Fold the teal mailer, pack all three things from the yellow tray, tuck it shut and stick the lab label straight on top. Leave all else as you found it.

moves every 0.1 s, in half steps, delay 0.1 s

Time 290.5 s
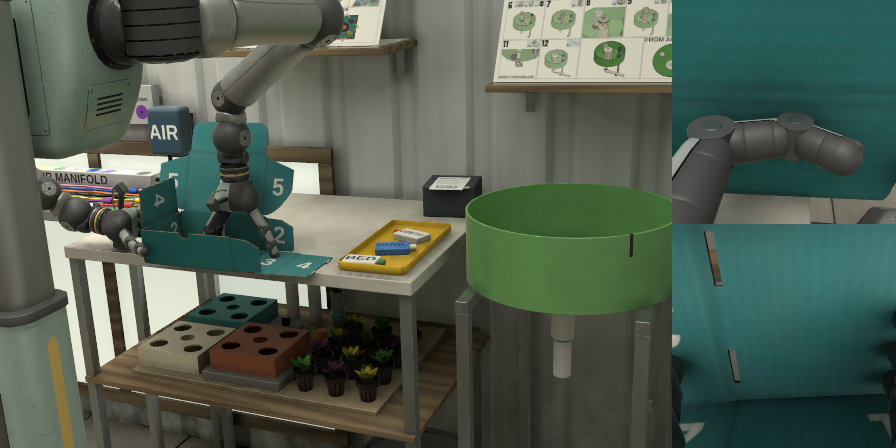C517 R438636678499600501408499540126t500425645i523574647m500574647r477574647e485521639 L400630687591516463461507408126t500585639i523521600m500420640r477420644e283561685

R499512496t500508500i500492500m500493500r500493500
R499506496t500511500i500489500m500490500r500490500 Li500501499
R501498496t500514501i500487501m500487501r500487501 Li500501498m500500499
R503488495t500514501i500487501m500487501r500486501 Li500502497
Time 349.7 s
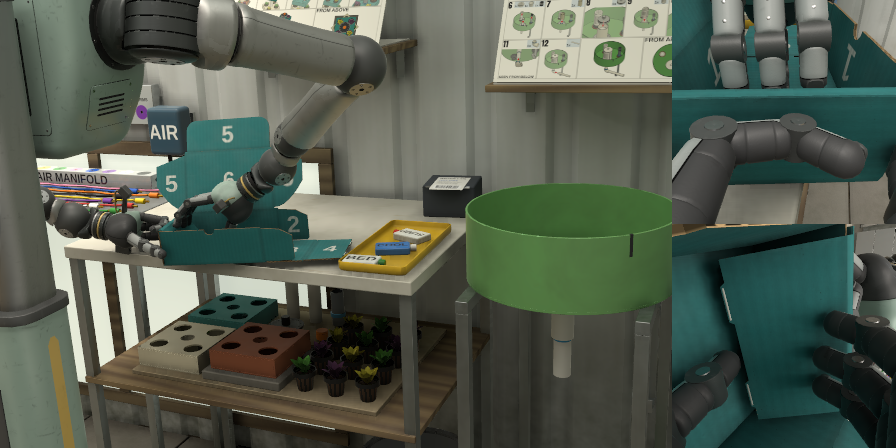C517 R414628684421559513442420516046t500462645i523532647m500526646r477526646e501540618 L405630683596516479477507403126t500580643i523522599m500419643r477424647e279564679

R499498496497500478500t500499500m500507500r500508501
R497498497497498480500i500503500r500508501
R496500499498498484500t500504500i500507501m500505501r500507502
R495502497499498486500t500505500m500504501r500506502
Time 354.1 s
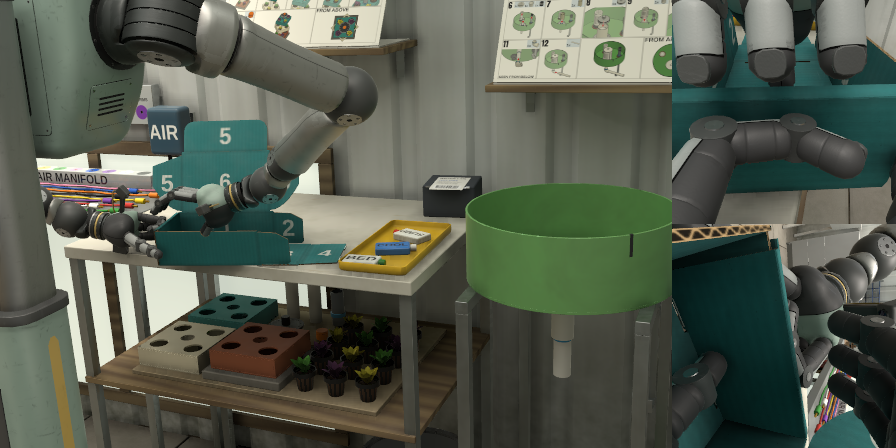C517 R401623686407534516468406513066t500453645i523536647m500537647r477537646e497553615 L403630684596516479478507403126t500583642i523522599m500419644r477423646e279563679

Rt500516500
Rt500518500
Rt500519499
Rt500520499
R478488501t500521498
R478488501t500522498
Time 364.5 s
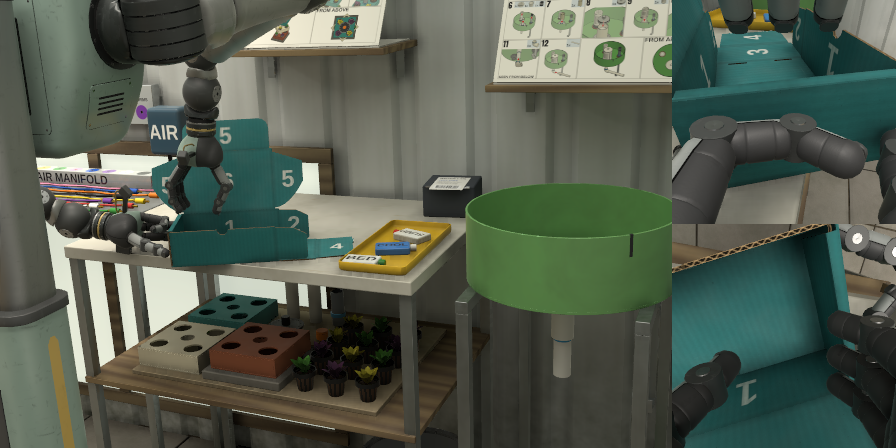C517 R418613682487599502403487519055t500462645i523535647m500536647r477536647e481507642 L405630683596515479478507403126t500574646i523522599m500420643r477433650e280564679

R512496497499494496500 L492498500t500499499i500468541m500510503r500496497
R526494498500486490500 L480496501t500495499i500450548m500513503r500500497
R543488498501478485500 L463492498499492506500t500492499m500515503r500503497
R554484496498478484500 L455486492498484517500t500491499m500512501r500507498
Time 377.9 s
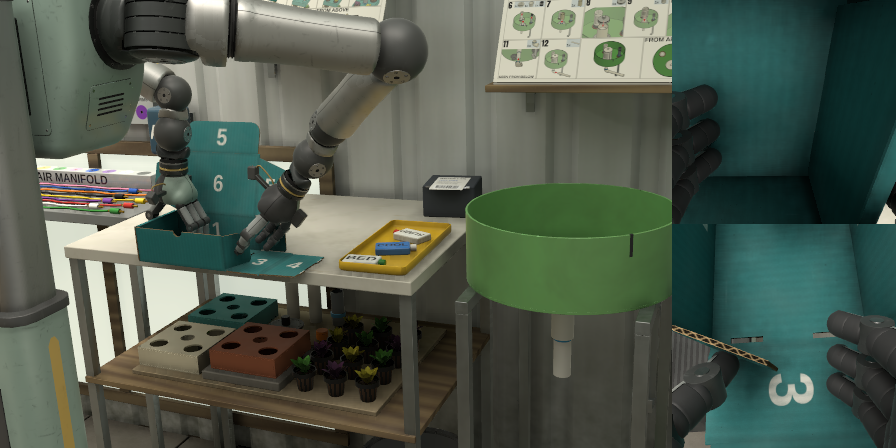C517 R444629667445579528545500589057t500461645i523535647m500536647r477536647e515532591 L403635691492600504412491546085t500553645i523450647m500450647r477450647e352519706

R500498500t500503500 Li500492500
Li500492500m500492500
Lr500492500
Lm500491500
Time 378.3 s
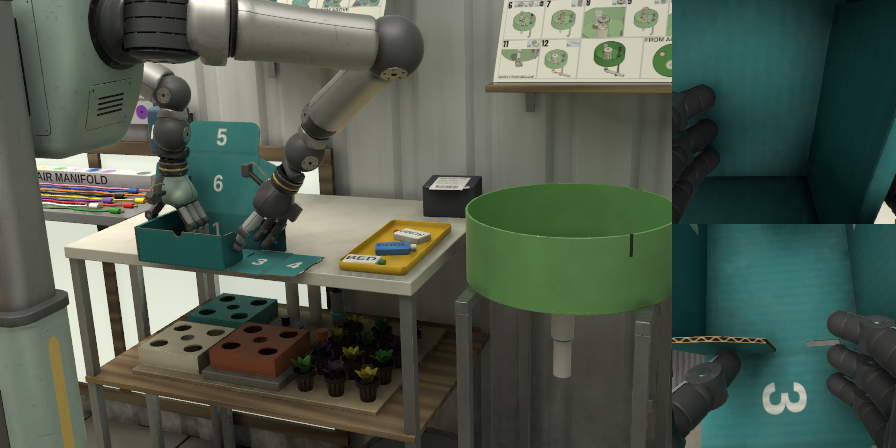C517 R444629668446580528546500589055t500463645i523535647m500536647r477536647e515532591 L403635691492600504412491546085t500553645i523450647m500450647r477449647e352519706

Li500491500
R500500502
hold
Rt500502499
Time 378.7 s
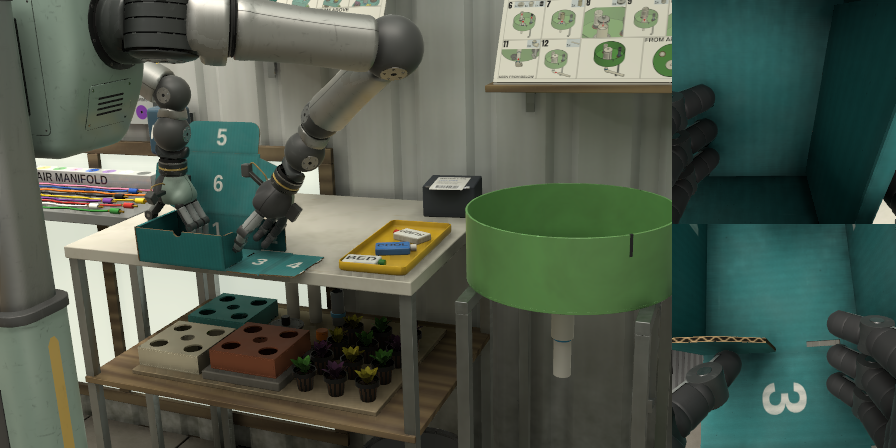C517 R444629668446580528546500589055t500463645i523535647m500536647r477536647e515532591 L402635691492600504412491546086t500553645i523449647m500449647r477449647e352519706

Lm500491499
Lr500492499
hold
R489500507497500495500t500499500
R469496517492500483500 Li500491500m500495500
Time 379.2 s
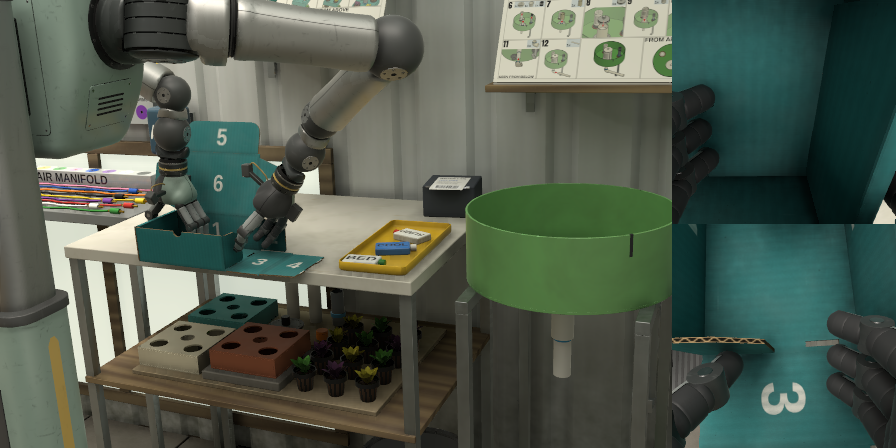C517 R444629668446579528546500589054t500464644i523535647m500536647r477536647e515532592 L403635691492600504412491546090t500553645i523449647m500445646r477449647e352519706

R457494520492500481500 Li500490500m500496500
R465494516495500487500 Lm500497500
R487498505t500499501
R509498494501502506500 Lm500498500r500495500
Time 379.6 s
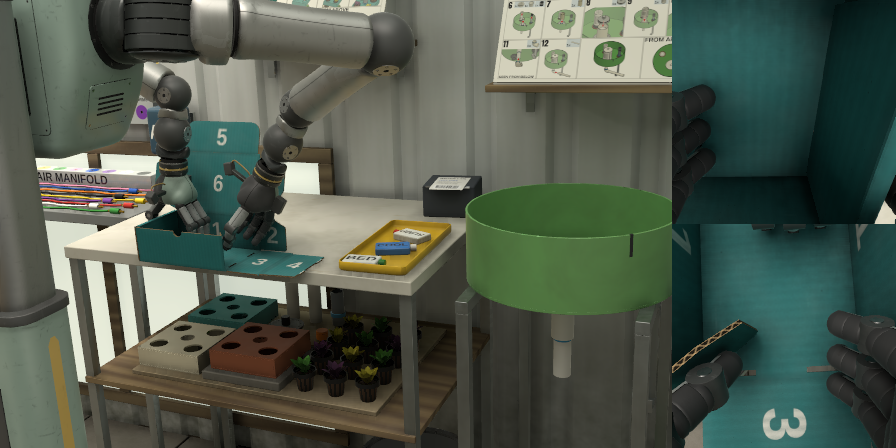C517 R437628672455586523545500589054t500464644i523535647m500536647r477536647e511531602 L403635691492600504412492546090t500553645i523449647m500445646r477446646e352519706

R534500480508502517500 Lm500499500
R558500468512500524500e527502414 Li500489500m500500501r500496501
R575502462515500529500t500499500e525498404 Lm500501501
R579504461515500529500 Lm500501501r500497501
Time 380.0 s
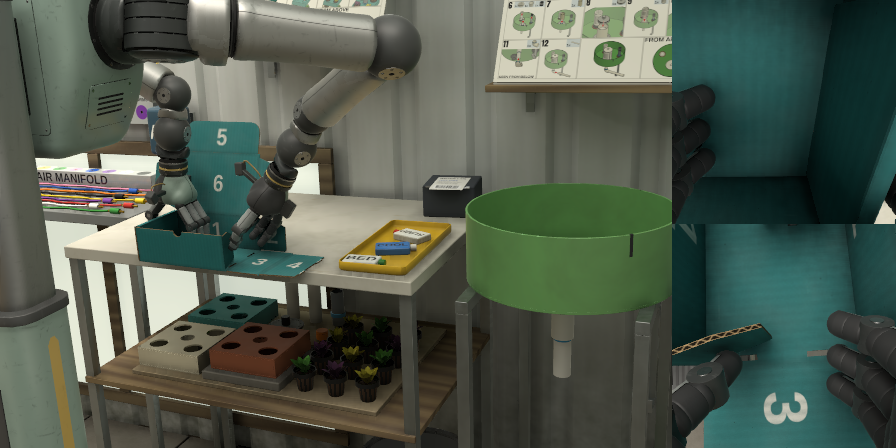C517 R444628668447580528546500589055t500463645i523535647m500536647r477536647e515532591 L403635691492600504412492546090t500553645i523449647m500445646r477447646e352519706

R580506465512500524500 Li500488499m500501501
R575506477508500517500 Lm500502501
R563506498505500511500
R547504526 Lm500502500r500496500
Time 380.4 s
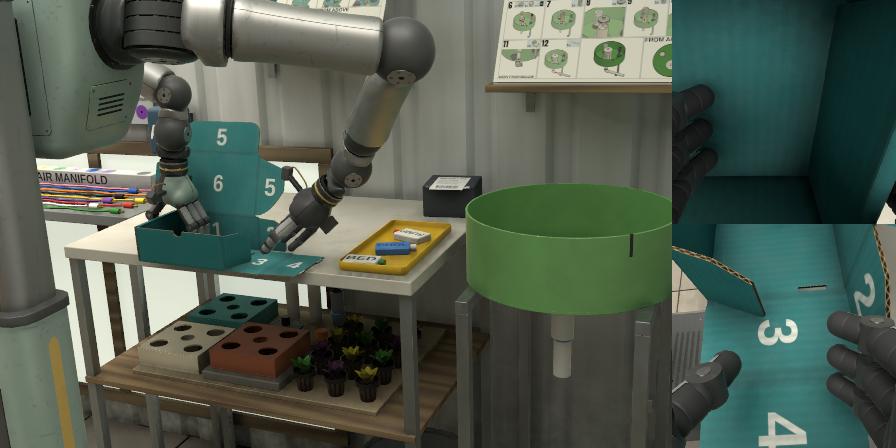C517 R463629660433566535546500589055t500463645i523535647m500536647r477536647e517532575 L403635691493600504412491546088t500553645i523446647m500447647r477448647e352519706

R521504544500500502500
R491504551500498500500 Li500495500
R469506542500494500500 Li500496500m500502501
R458504530500490500500e489506552 Lr500495500
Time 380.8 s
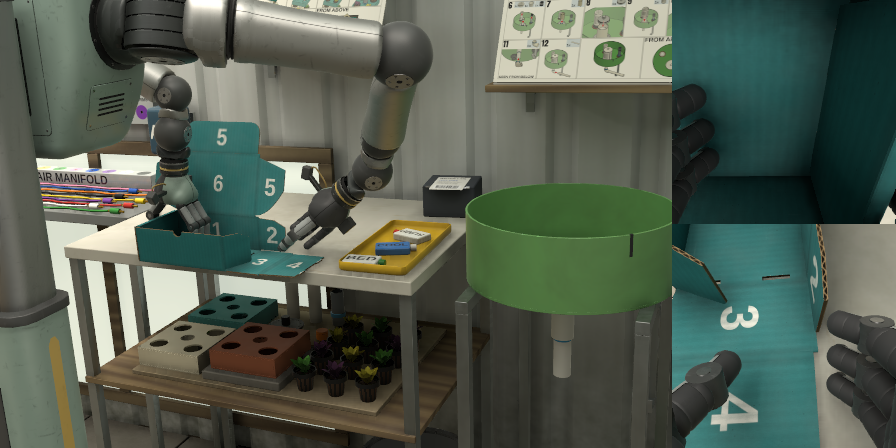C517 R467630668432564535545500589055t500463645i523535647m500536647r477536647e516534582 L403635691493600504412492546088t500553645i523444646m500447646r477449647e352519706

R461502509500482498500 Li500497500
R471498482501474496500 Li500498500
R473498463498474492500 Li500499500m500503501
R466496459495482489500 Li500500501
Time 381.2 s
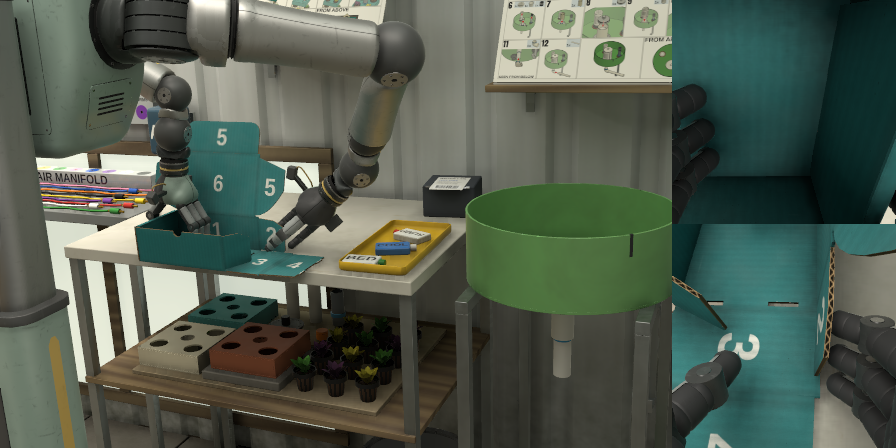C517 R458630669428566524531499595055t500463645i523537647m500536647r477536647e515533591 L403635691493600504412492546087t500553645i523444646m500448646r477449647e352519706

R456494469494492481500 Lr500494500
R451494485492502473500i500496500 Li500501501
R451492501491508469500
R457492508491514469500i500496500e491482541 Li500501501r500493500
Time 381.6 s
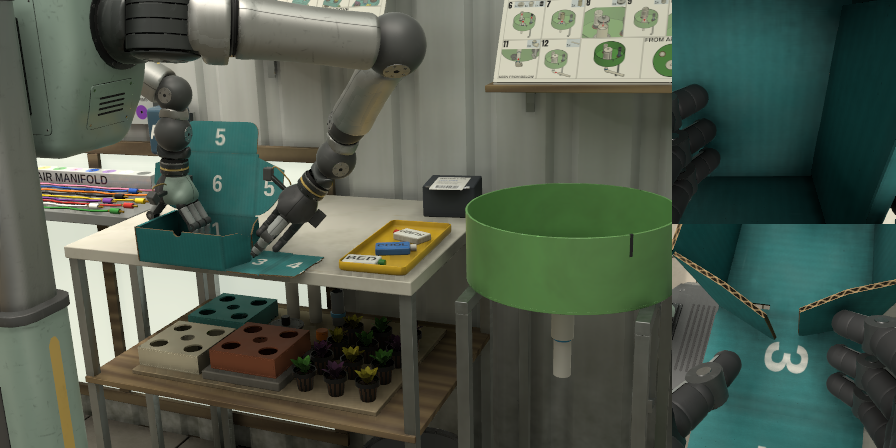C517 R451630664437575518527500596055t500463645i523538647m500536647r477536647e515530591 L403635690493600504411492546087t500553645i523445646m500449647r477450647e352519706

R460492515489516470500 Li500502501
R459492520488516468500 Li500503501
R456492524488514468500
R456494531489512470500 Li500504501r500492500
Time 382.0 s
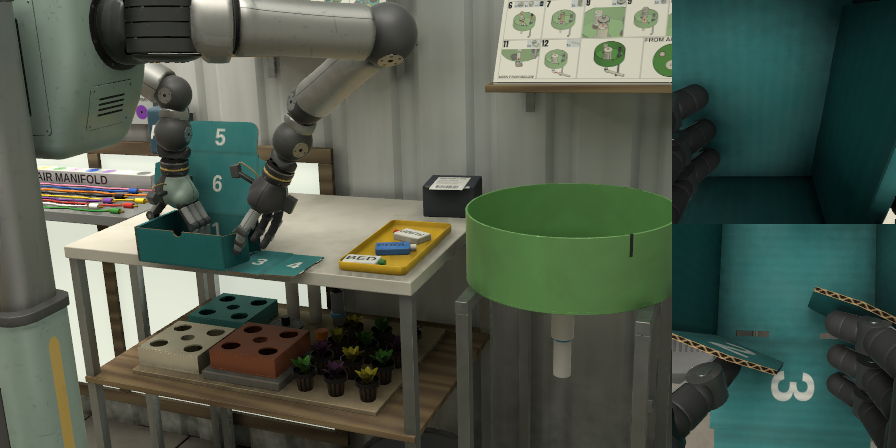C517 R443629666458589517538500593055t500463645i523534647m500536647r477536647e512527602 L403635690493600504411492546087t500553645i523446646m500449647r477450647e352519706

R460494532490510476500i500501500 Li500504501
R469496526492508483500 Li500505501
R480498513496506491500i500502500
R490500500i500503500 L492520502504500509500i500506501
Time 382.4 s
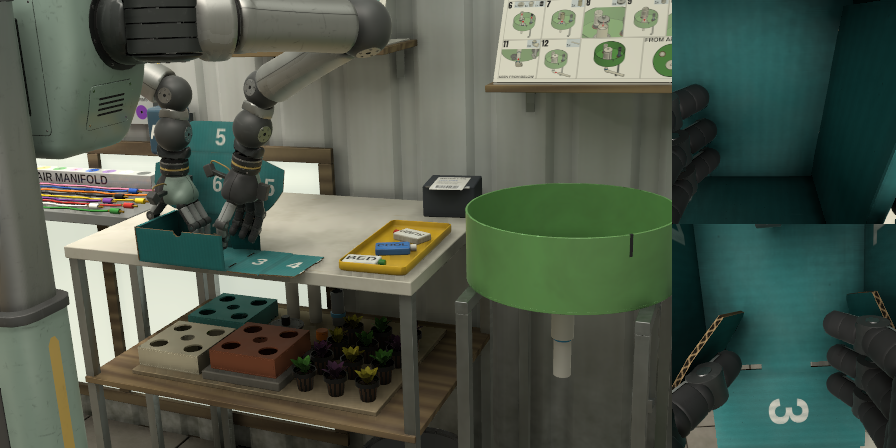C517 R435628672475596513545500589055t500463645i523533647m500536647r477536647e503525619 L403635690493600504411492546087t500553645i523446646m500449647r477449647e352519706

R494500493 Lr500491500
R493500487498500500500i500503500 Li500507501
R492500485 Lr500491499
R493500489 Li500508501m500501501
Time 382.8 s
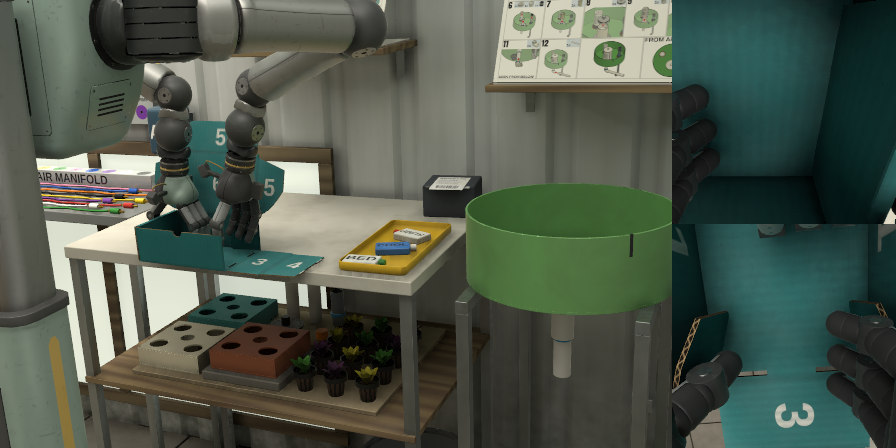C517 R434627671477597512546500589054t500463645i523535647m500536647r477536647e502525621 L404635690493600504412492546087t500553645i523446646m500449647r477449647e352519706

R496500493
Li500509501
Rt500498500 Lr500496500
Li500509501m500500501r500498500
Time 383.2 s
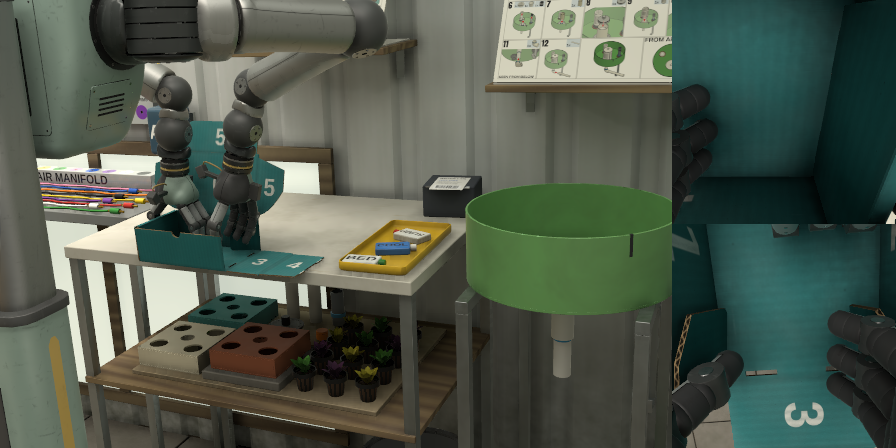C517 R433627669477597512546500589054t500464645i523536647m500536647r477536647e502525620 L404635690493600503412492546086t500553645i523446646m500450646r477444646e352519706

Rt500497500 Lr500499500
R500492500t500494500i500504500m500503500r500502500e499492502 Li500510501m500499501r500500501
R500476502t500489500i500508500m500506500r500506500e500480502 Lr500501501
R507452503501500504500t500485499i500513499m500509500r500509500e511470487 L490518502i500510501r500502501
R515426501504502507500t500482499i500516499m500511500r500511500e525458467 Lm500498501r500502501
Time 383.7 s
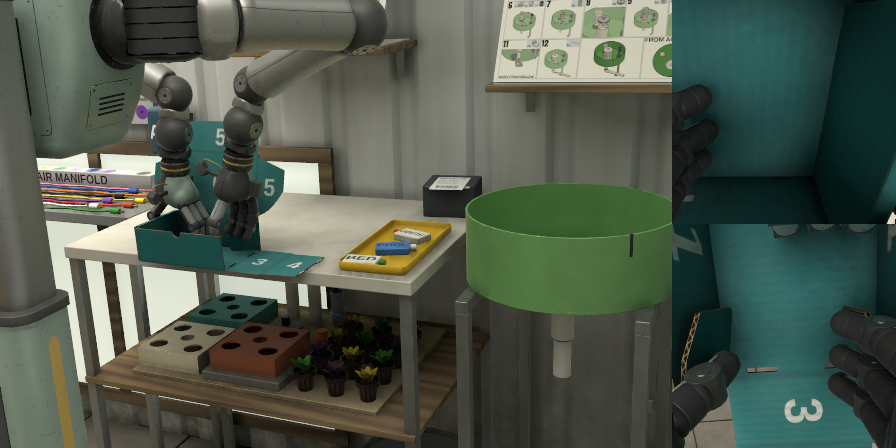C517 R433625669477597512546500589060t500461645i523539647m500538647r477538647e503523621 L404635690493600504412492546085t500553645i523448646m500450646r477444646e352519706

R527426482512502507500t500480498i500516499m500511500r500512500e544464432 Li500509501r500503501
R538452450523502509500t500485499i500510500m500512500r500512500 Lm500497501r500504501
R542482423531504511500t500492500i500507500m500512499r500511499 Lr500505501
R540498407533504511500t500494501i500507501m500512500r500511500 Li500507501r500506501
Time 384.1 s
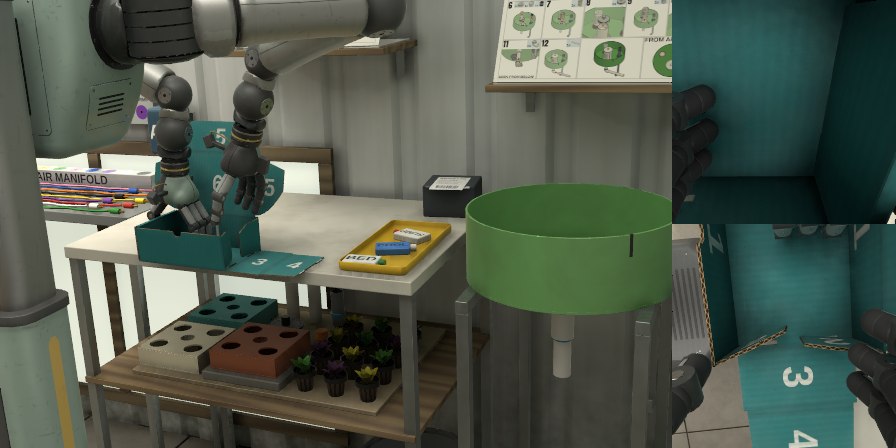C517 R440611663471593524547492588096t500439644i523557646m500553647r477553647e515518595 L404635690493600504412492546085t500553645i523450647m500450647r477444646e352519706

R533512402534504506500t500493501i500509501m500511500r500511500 Lm500496501r500506501
R521528405531504501500t500494501i500510500m500511500r500511500 Li500506501r500507501
R512546411527506494500t500491501i500510500m500511500r500509500 Li500505501m500494500
R505560423524506488500t500491500i500507500r500508500 Li500504501r500507501
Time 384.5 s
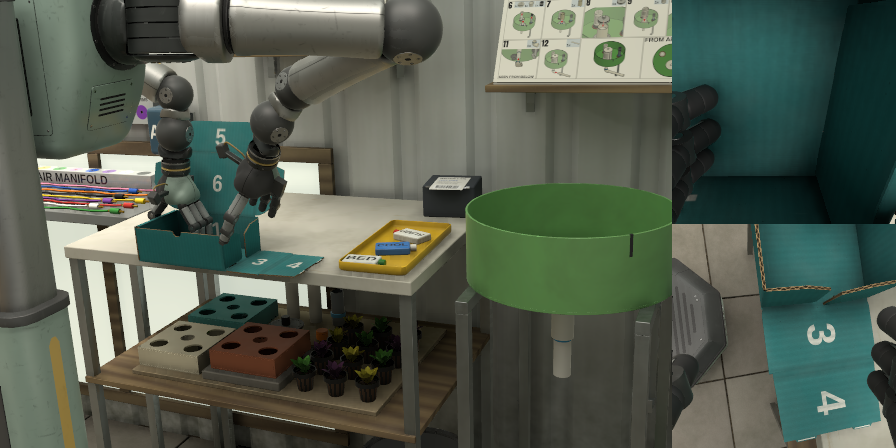C517 R446614644469584544550475583115t500433645i523567647m500566647r477566647e518524564 L404635690493600504412492546084t500553645i523451647m500451647r477446646e352519706

R502566436521506485500 Lm500493500r500508501
R502570448521506483500r500502500 L488520503i500504501m500493500
R502574456518508481500e493554514 Lr500509501
R501574467518510479500 Li500503501m500492500
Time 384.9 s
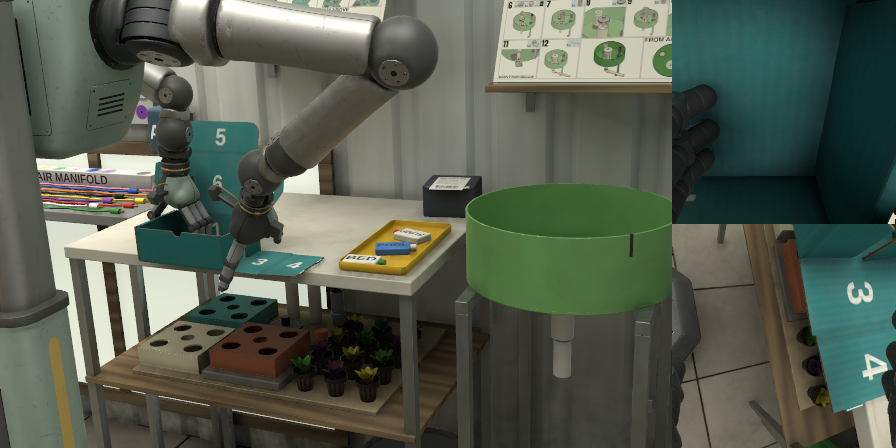C517 R447628630480579558550457575126t500425645i523574647m500574647r477574647e514531547 L404635690493600504412492546085t500553645i523450647m500451647r477446647e352519706

R499576480521512477500 Lr500509501
R495578489520512479500 Lm500491500r500510501
R493580497515508484500e457606526 Lr500510500
R498574511510506489500e461576507 Li500502500
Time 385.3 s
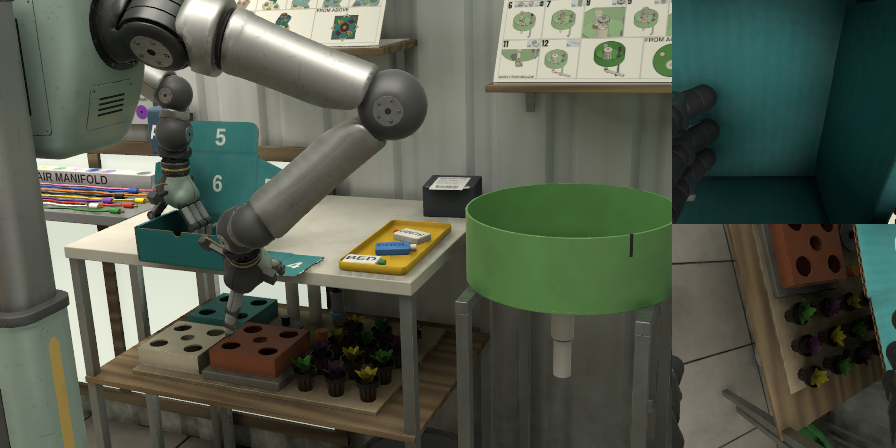C517 R448645623497573569548441565126t500424645i523574647m500574647r477574647e510552556 L404635690493600504412492546085t500553645i523450647m500450647r477447647e352519706

R508552527e478540503 Lm500491499
R515524538e496508509 Li500503501r500498500
R516500535500498502500 Lm500492500r500494500
R514478525501496506500 Lr500493500
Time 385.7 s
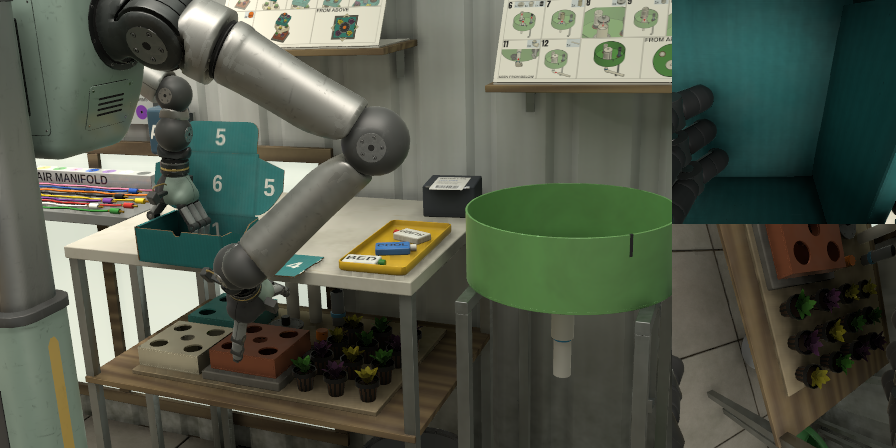C517 R450656628502570572547436561126t500424645i523574647m500574647r477574647e505562558 L404635690493600504412492546087t500553645i523448646m500449646r477455646e352519706

R509458510503490512500 Lr500492500
R506446501505484519500 Lr500492500
R506448499503480524500i500502499 Lr500492500
R502458501502480526500 Lr500492500
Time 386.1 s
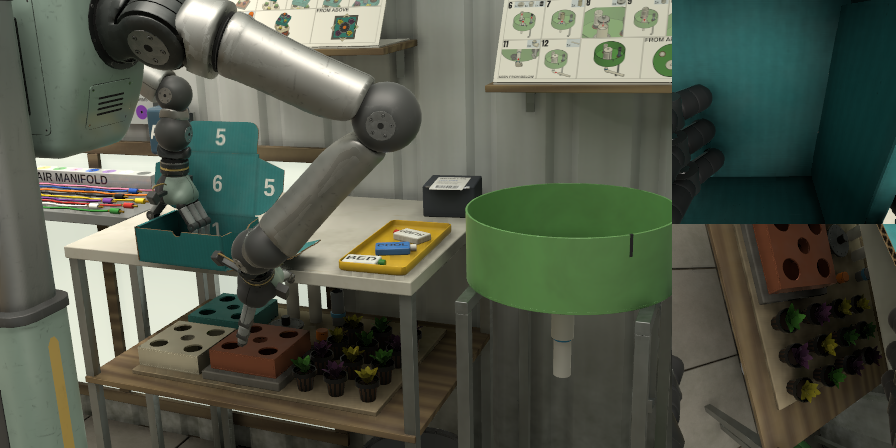C517 R452647631489567573548439563126t500424645i523572648m500574647r477574647e511547552 L403635691492600504412492546087t500553645i523448646m500448646r477452646e352519706

R500470502501484520500 Lr500492500
R500482500499490515500i500504498 Lr500491500
Ri500504498 Li500505502
Lr500490500
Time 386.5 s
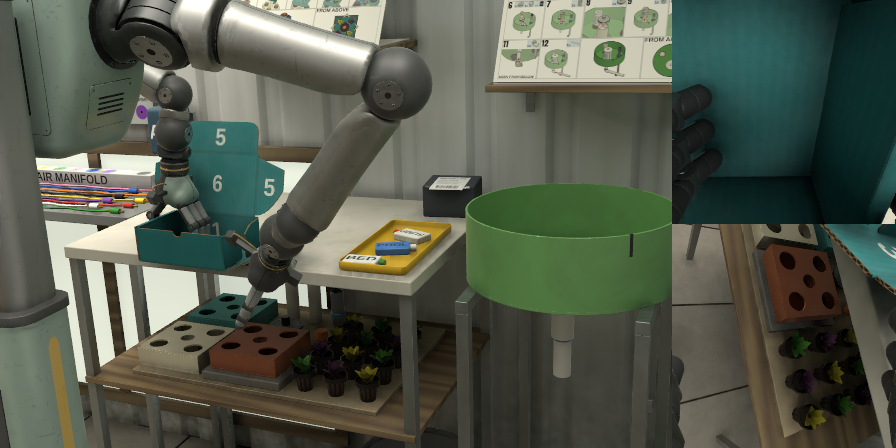C517 R452642630474565572549445568126t500424645i523572647m500574647r477574647e513540549 L403635691492600504412492546087t500553645i523447646m500448646r477451646e352519706

Ri500504499 Lm500494501
Li500506502
R499496504500496502500t500503500i500498500m500498500r500498500 Li500506501
R502486508501490506500t500506500i500492500m500494500r500494500 Li500506501m500495500r500493499
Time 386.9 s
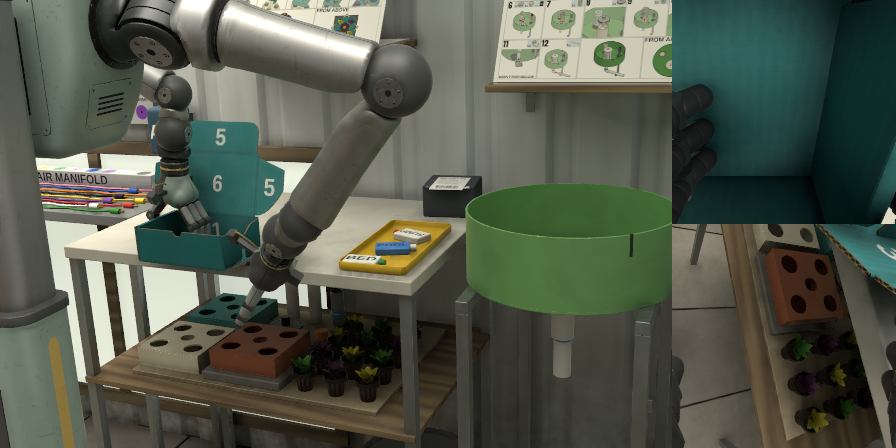C517 R453642631471564571549446568126t500425645i523574647m500573647r477573647e513539548 L403635690493600504412492546087t500553645i523448647m500448647r477446647e352519706

R507474513502482508500t500509500i500490500m500491500r500491500
R513462520503468512500t500510499i500491499m500490499r500490499 Lm500495500r500497500
R516456525507456511500t500510500i500491499m500490499r500490499 Lr500502500
R517458529510454500500t500508500i500491500m500490500r500490500 Lr500506501
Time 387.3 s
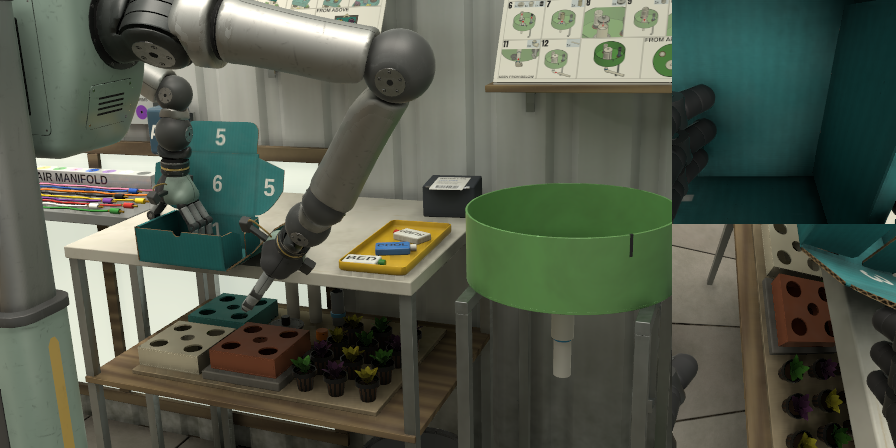C517 R454636634455560566540447575109t500435645i523561647m500562647r477562647e514534546 L404635690493600503412492546087t500553645i523449647m500448647r477441646e352519706

R515466531513454487500t500507500i500491500m500490500r500490500 Lr500507501
R512472532517456477500t500506500i500491500m500489500r500489500 Li500504501r500508501
R508476535519458475500t500507500i500490500m500489500r500489500 Lr500508500
R507478537521458475500t500508500i500490500m500489500r500489500 Li500503500m500493500r500509500
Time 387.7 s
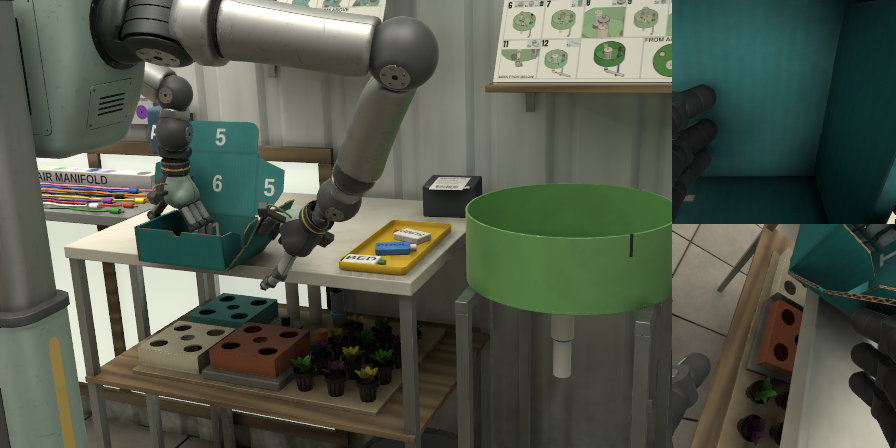C517 R458629640442559555507436576089t500443645i523548647m500549647r477549647e515530548 L404635690493600503412492546086t500553645i523450647m500449647r477444646e352519706

R503480540521458475500t500509500i500489500m500489500r500489500e510494543 Lr500507500
R501480541521458477500t500510500i500490500m500489500r500488500e509494549 Lr500501501
R500480543521458477500t500510500i500495500m500495500r500495500e508496552 Li500503501r500498500
R498480544519458477500t500510500i500497500m500495500r500495500e506496554
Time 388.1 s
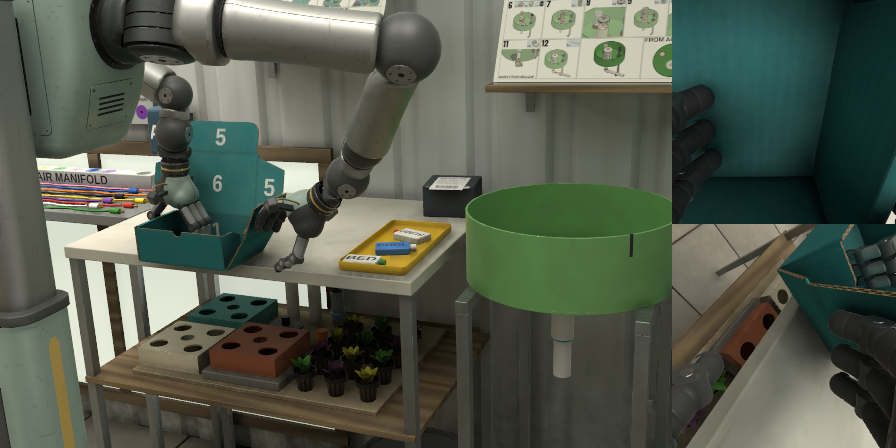C517 R459624648437563545472427562067t500452645i523535647m500537647r477536647e517529557 L404635690493600504412492546087t500553645i523449646m500448646r477451646e352519706

R494480545519460475500t500510500e506492560
R483476549519460475500t500502500i500499500m500499500r500499500 Lr500497500
R468476548515466476500t500508498i500495499m500494499r500494499 Lr500497501
R451476544507480484500t500516496i500491498m500490498r500490498 Lr500496501
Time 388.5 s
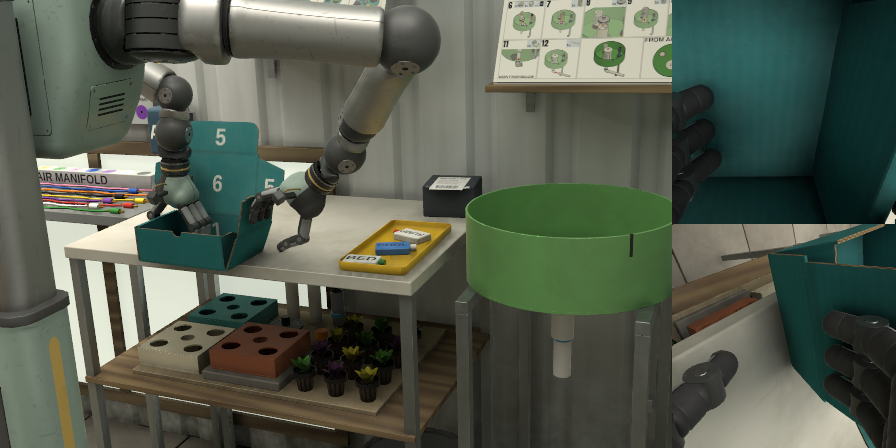C517 R456620658436568535443427538056t500460645i523532647m500534647r477534647e518528569 L404635690493600504412492546087t500553645i523449646m500448646r477451646e352519706

R437480537500492490500t500520496i500491498m500489498r500489498
R434488534494500485500t500499501i500505501m500504501r500504501
R437496531489500478500t500493502m500509502 Lr500496500
R447504527482500467500i500510502m500510502r500509502e476480610 Lm500495500r500495500
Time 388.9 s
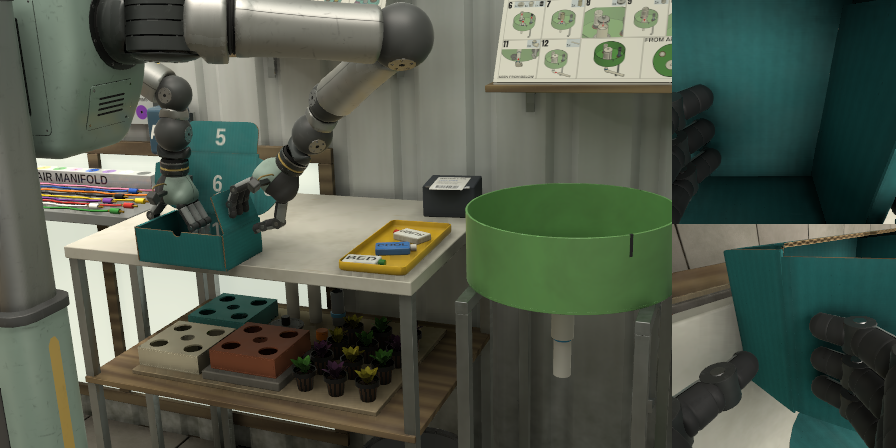C517 R444617666443576531433435535036t500472644i523526645m500526645r477526646e517527582 L404635690493600504412492546088t500553645i523448646m500448646r477450647e352519706

R458514522478500458500i500508501m500508501r500508501
R473522515475500454500i500506500m500505500
R483526508475500453500i500502500m500501500r500505500 Lm500496501r500494500
R491526506477502452500i500499500m500498500
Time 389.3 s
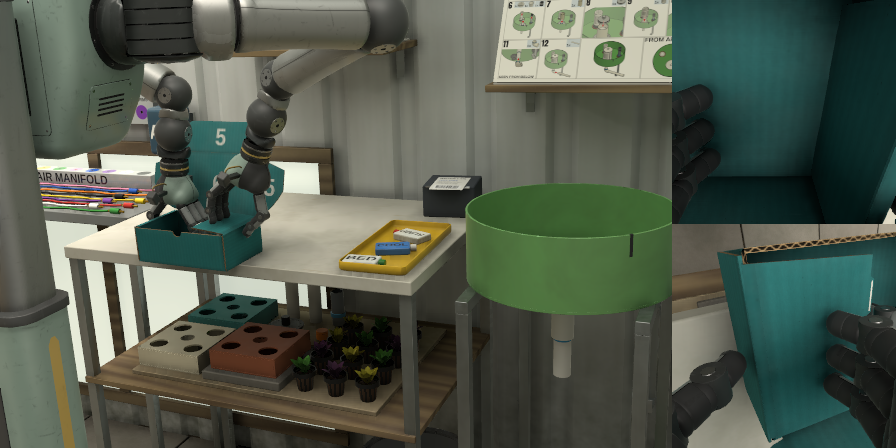C517 R437620670467593517417463543052t500466645i523535647m500535647r477534647e510523607 L403635691493600504412492546088t500553645i523448646m500447646r477450646e352519706

R493524504479502456500
R497518503484500467500i500498500r500499500 Lm500497501r500494500
R498512500489500480500m500498500r500497500
Lm500498501r500494500
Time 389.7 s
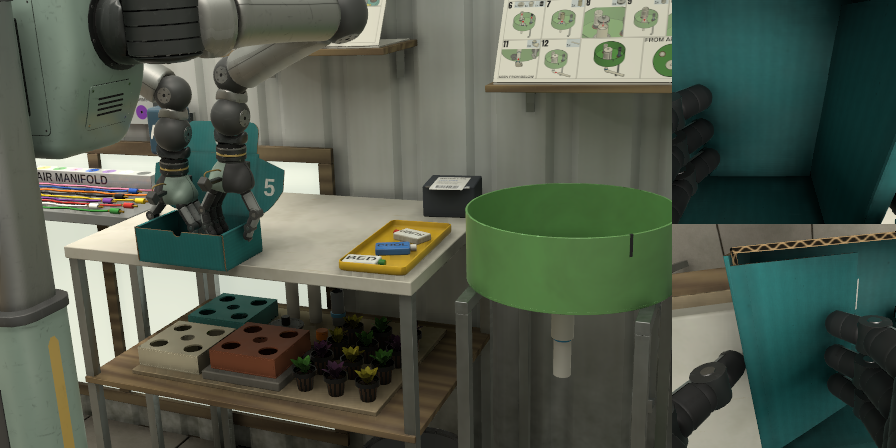C517 R436625671494600504412493546050t500466645i523534647m500534647r477536647e495520630 L403635691493600504412492546088t500553645i523447646m500447646r477449647e352519706

R501504498497500497500i500499500 Lr500494500
Rm500498500e492496508 Li500505501m500499501
hold
Rr500499500 Li500505502r500494500
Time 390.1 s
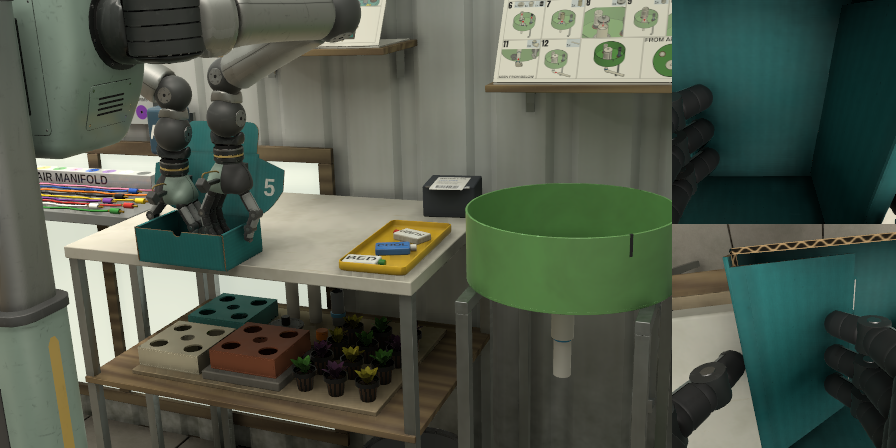C517 R436625670497600502412496547050t500466645i523534647m500534647r477534647e492519633 L403635691493600504411492546088t500553645i523448647m500447647r477449647e352519706

R502502500t500502500m500499500r500499500 Lm500499501
R502508500499500496500t500505500r500501500 Li500506501r500494500
R503514497496500493500r500501500 Lm500500501r500494500
R503518497496500493500t500505500r500501500
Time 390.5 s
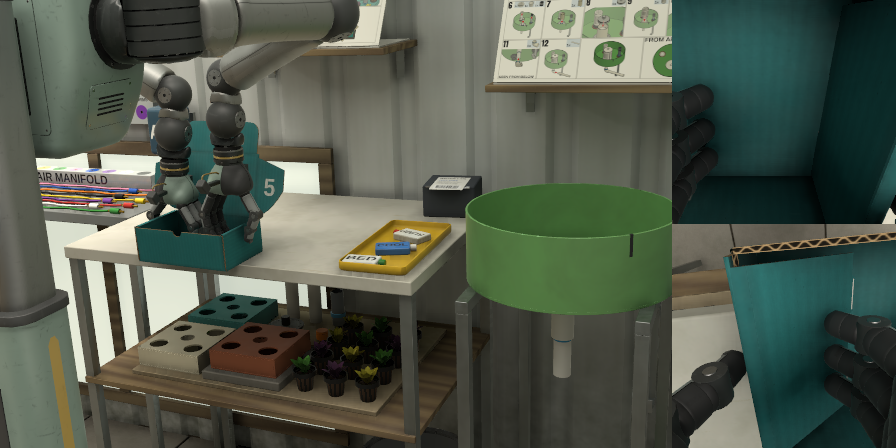C517 R436626670499600501412498547048t500468645i523534647m500534647r477534647e491519634 L404635690493600504411492546087t500553645i523448647m500448647r477448647e352519706

R503518497496500493500t500505500r500499500
R503518497496500493500t500505500r500499500
R504514499497500495500t500505500 Lm500499500
R504504499500500500500t500505500 Lm500500501
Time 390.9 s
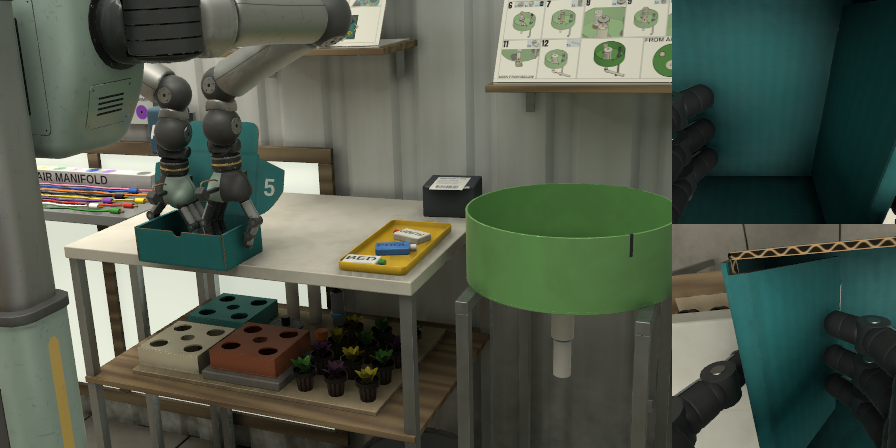C517 R437630670504600498412504547042t500473645i523533647m500534647r477534647e488521637 L404635690493600504411492546087t500553645i523448647m500448647r477448647e352519706

R505496497503500505500t500505500 Lm500500501
R505494497504500507500t500505500 Lm500501500r500495500
R507494496504500507500t500505500
R505494497504500507500t500505500 Lr500495499
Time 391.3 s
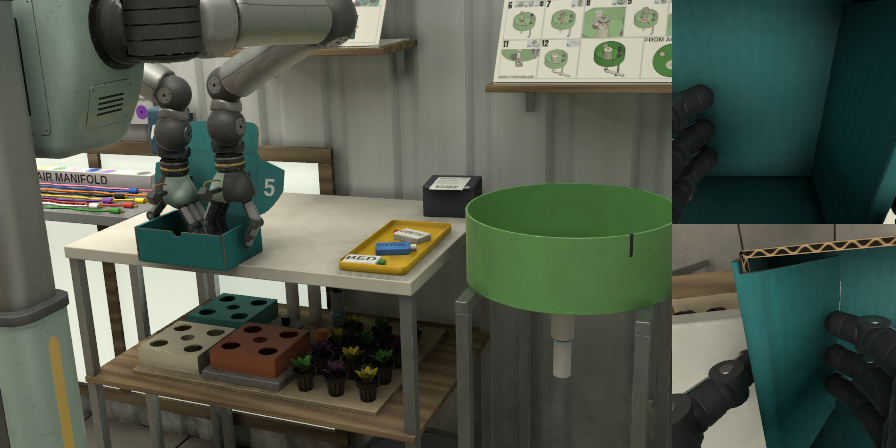C517 R438629669499600501412499547037t500479645i523534647m500534647r477534647e492521633 L404635690493600504411492546087t500553645i523449647m500448647r477448647e352519706

R505494497504500507500t500505500m500499500
R505494497503500505500t500501500
R505494497503500505500t500504498i500496499m500496499r500497499
R506496499504500507500 Lr500496500
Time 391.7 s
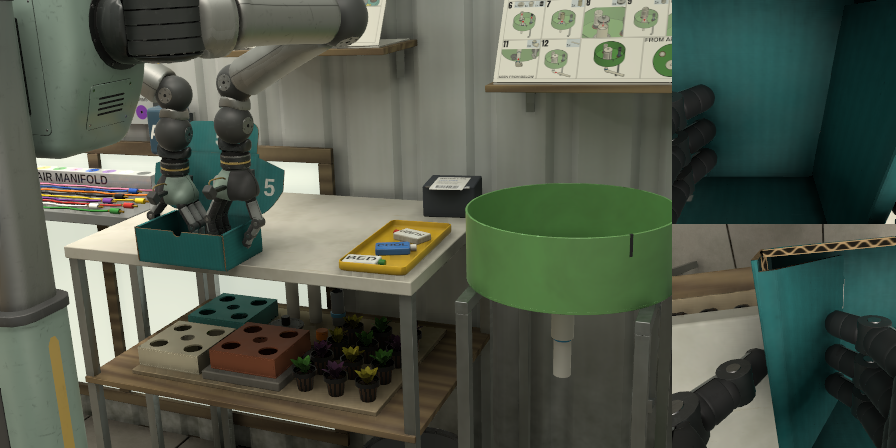C517 R439628669495600503412494546034t500482645i523534647m500534647r477534647e495521630 L404635690493600503411492546087t500553645i523449646m500448646r477447646e352519706

R504496499504500507500t500504498m500496499r500496499 Li500504501
R503498497503500505500t500503499r500497500
R501498498501500506500i500497500m500497500 Lr500497501
hold
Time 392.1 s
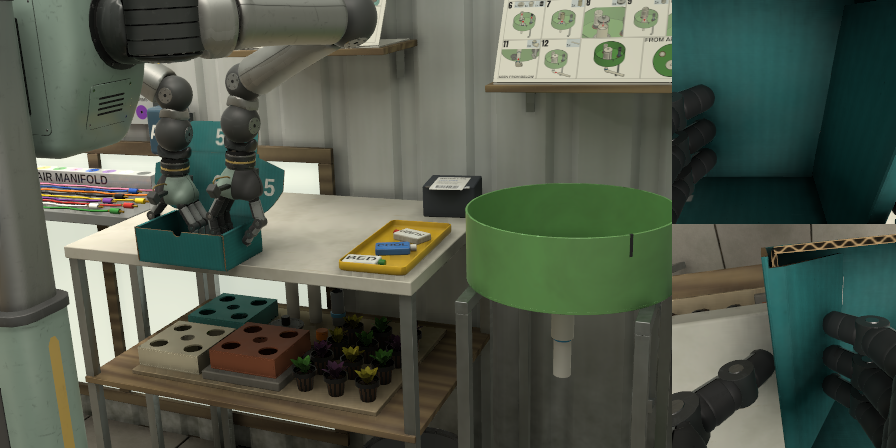C517 R440627669490599506412489546029t500485643i523532646m500532646r477533646e498521626 L404635690493600503411492546087t500553645i523449646m500448646r477447646e352519706

R500500500500500500500i500497500m500497500
Rr500497500 Lr500498501
hold
hold
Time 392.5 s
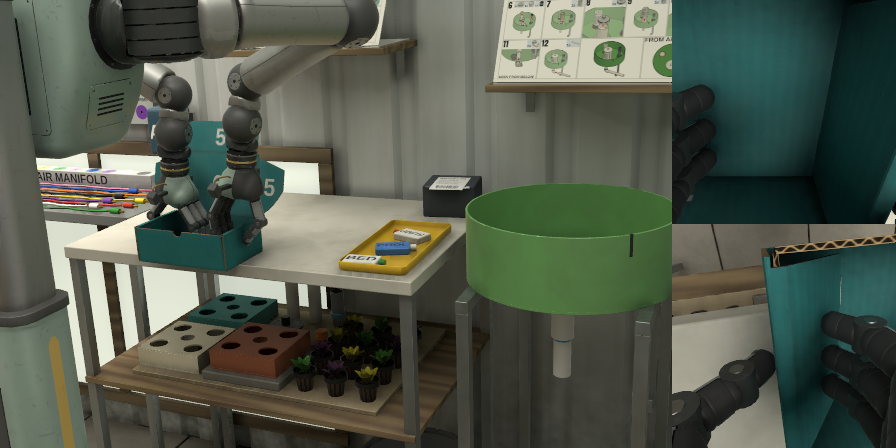C517 R440627668489599506412488546028t500486643i523531646m500532647r477532646e499521625 L404635690493600504411492546087t500553645i523449646m500448646r477447646e352519706

R500502500499500496500t500502500m500497500 Li500503501m500501501
R500506500496500493500
R500508500496500491500i500497500 Lr500499500
R500508500496500493500t500502500r500498500
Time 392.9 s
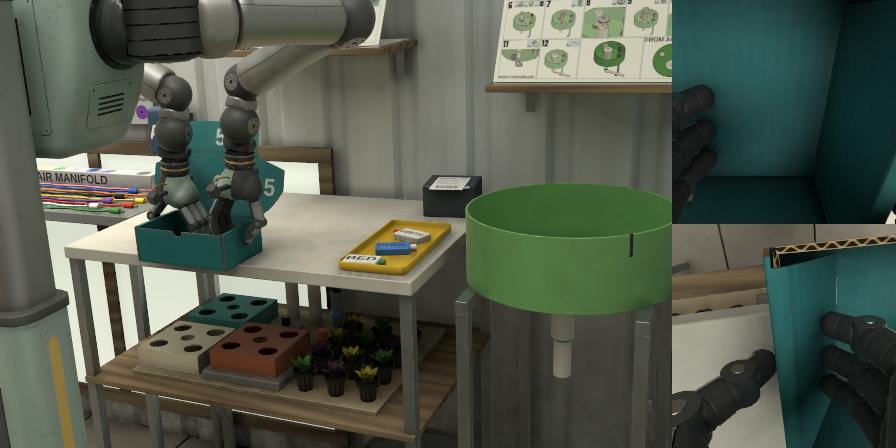C517 R440628668493600504412491546026t500487643i523530646m500530647r477531646e498521627 L404635690493600504411492546087t500553645i523449646m500448647r477448647e352519706

R500504500t500502500i500497500m500497500r500497500
R500500498500500502500t500504499 Lr500499501
R501496498504500507500t500505498i500497499m500496499r500496499
R501494498504500509500t500506498i500496499m500496499e521496477 Li500502501
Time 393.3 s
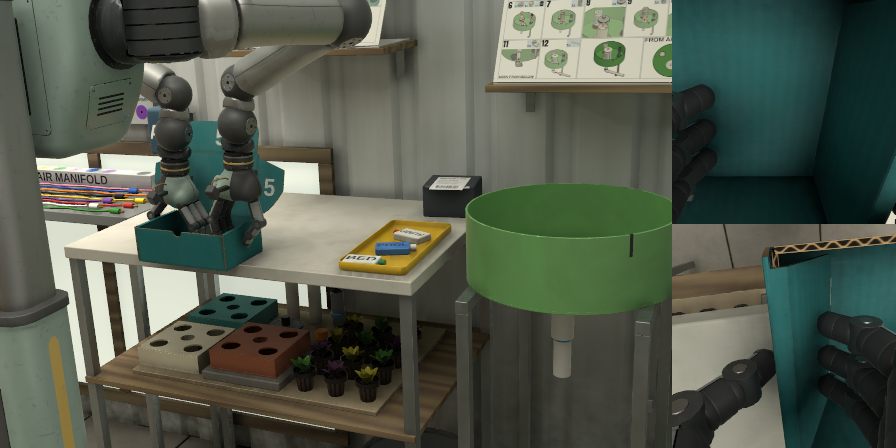C517 R440628668493600504412492546024t500487644i523529646m500529647r477529646e496521628 L404635690493600504412492546087t500553645i523449646m500449646r477448646e352519706

R500492498504500509500t500506498i500495499m500495499r500496499 Lr500500501
R500494500t500506498r500496500
Rt500507497i500495499m500495499r500495499 Lm500500501
R498498500500500502500t500508497m500495499 Li500501501
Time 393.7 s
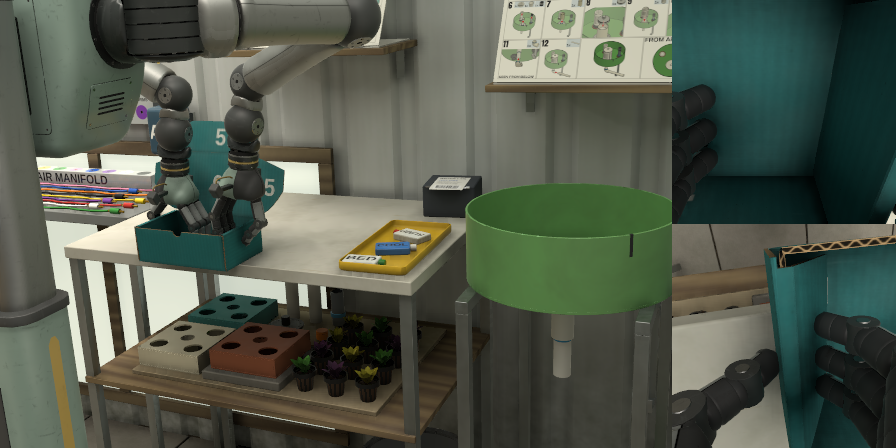C517 R440627668488599506412487546020t500489643i523527646m500527646r477527646e500521624 L404635690493600504412492546086t500553645i523449647m500449647r477448647e352519706

Rt500509496i500495499m500495499r500495499
Rt500510496m500495499
Rt500511495i500495499m500495499r500495499 Li500501501
Rt500512495i500495499m500495499r500495499
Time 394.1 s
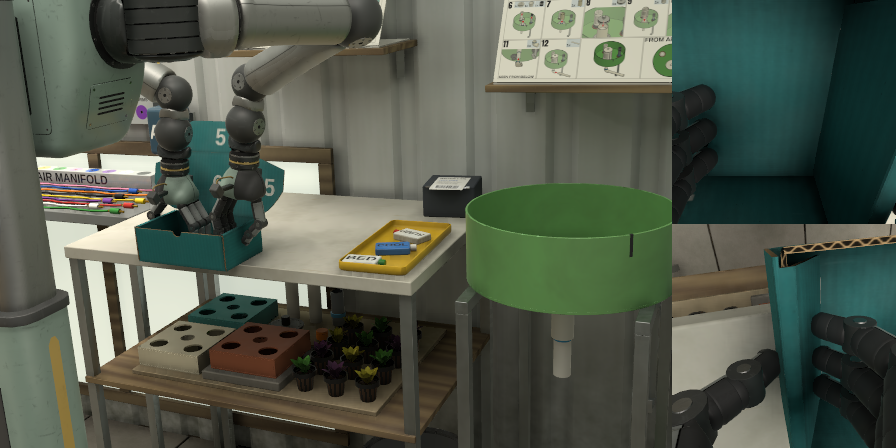C517 R440627668487599507412486546017t500490643i523525646m500525646r477525646e500521624 L404635690493600504412492546086t500553645i523450647m500449647r477448647e352519706

Rt500513495i500495499m500494499r500494499 Li500500501
Rt500513494i500494499m500494499 Lr500501500
R497498503500500498500t500514494i500494499m500494499r500494499
R495502503499500494500t500515493i500493499m500493499r500493499
